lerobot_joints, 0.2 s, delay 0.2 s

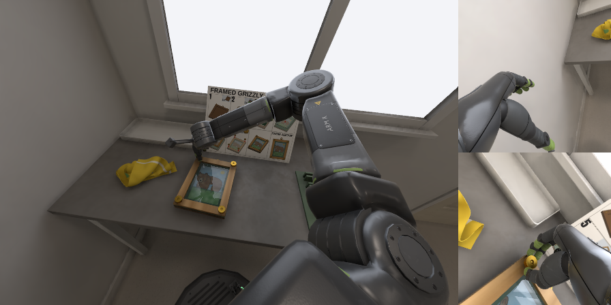R joints 111 44 -126 107 -128 62 -82, 542 -236 49, 0 0 -100, 94 -33 0, 19, tips 15 28 124, 24 62 126, 6 62 126, -10 40 66, -21 39 60. L joints 59 119 -19 124 114 -75 22, 298 407 348, 0 0 -100, -100 0 0, 96, tips 15 12 123, 21 -106 124, 4 -106 125, -13 -107 122, -28 -104 102. Torso joints 230. Base. Head -36 41. Camera 109 -49 540, 55 -45 -71, -59 -81 6
{"right_j1.pos": 111.1, "right_j2.pos": 43.5, "right_j3.pos": -125.8, "right_j4.pos": 106.9, "right_j5.pos": -128.0, "right_j6.pos": 62.0, "right_j7.pos": -81.6, "right_grip.pos": 20, "right_thumb_x.pos": 14.9, "right_thumb_y.pos": 27.9, "right_thumb_z.pos": 124.3, "right_index_x.pos": 23.9, "right_index_y.pos": 61.9, "right_index_z.pos": 125.6, "right_middle_x.pos": 6.4, "right_middle_y.pos": 62.4, "right_middle_z.pos": 125.7, "right_ring_x.pos": -9.8, "right_ring_y.pos": 40.0, "right_ring_z.pos": 66.1, "right_little_x.pos": -21.5, "right_little_y.pos": 39.2, "right_little_z.pos": 59.9, "left_j1.pos": 59.1, "left_j2.pos": 119.2, "left_j3.pos": -18.9, "left_j4.pos": 123.8, "left_j5.pos": 113.7, "left_j6.pos": -74.7, "left_j7.pos": 21.5, "left_grip.pos": 100, "left_thumb_x.pos": 15.0, "left_thumb_y.pos": 12.0, "left_thumb_z.pos": 123.1, "left_index_x.pos": 21.1, "left_index_y.pos": -105.6, "left_index_z.pos": 124.2, "left_middle_x.pos": 4.0, "left_middle_y.pos": -106.2, "left_middle_z.pos": 125.3, "left_ring_x.pos": -12.6, "left_ring_y.pos": -106.9, "left_ring_z.pos": 121.5, "left_little_x.pos": -28.2, "left_little_y.pos": -104.4, "left_little_z.pos": 102.2, "t1.pos": 230.0, "forward.pos": 0.0, "left.pos": 0.0, "turn_left.pos": 0.0, "pan.pos": -36.1, "tilt.pos": 40.5}

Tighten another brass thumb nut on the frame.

{"right_j1.pos": 107.6, "right_j2.pos": 33.2, "right_j3.pos": -121.5, "right_j4.pos": 98.1, "right_j5.pos": -116.0, "right_j6.pos": 83.5, "right_j7.pos": -54.7, "right_grip.pos": 2, "right_thumb_x.pos": 16.3, "right_thumb_y.pos": 41.8, "right_thumb_z.pos": 120.8, "right_index_x.pos": 23.0, "right_index_y.pos": 55.8, "right_index_z.pos": 123.7, "right_middle_x.pos": 5.9, "right_middle_y.pos": 56.3, "right_middle_z.pos": 122.8, "right_ring_x.pos": -9.8, "right_ring_y.pos": 39.9, "right_ring_z.pos": 63.1, "right_little_x.pos": -20.5, "right_little_y.pos": 39.2, "right_little_z.pos": 56.9, "left_j1.pos": 59.1, "left_j2.pos": 119.2, "left_j3.pos": -18.8, "left_j4.pos": 123.7, "left_j5.pos": 113.7, "left_j6.pos": -74.7, "left_j7.pos": 21.5, "left_grip.pos": 100, "left_thumb_x.pos": 15.0, "left_thumb_y.pos": 12.0, "left_thumb_z.pos": 123.1, "left_index_x.pos": 21.1, "left_index_y.pos": -105.6, "left_index_z.pos": 124.2, "left_middle_x.pos": 4.0, "left_middle_y.pos": -106.2, "left_middle_z.pos": 125.3, "left_ring_x.pos": -12.6, "left_ring_y.pos": -106.9, "left_ring_z.pos": 121.5, "left_little_x.pos": -28.2, "left_little_y.pos": -104.4, "left_little_z.pos": 102.2, "t1.pos": 229.6, "forward.pos": 0.0, "left.pos": 0.0, "turn_left.pos": 0.0, "pan.pos": -36.1, "tilt.pos": 40.5}
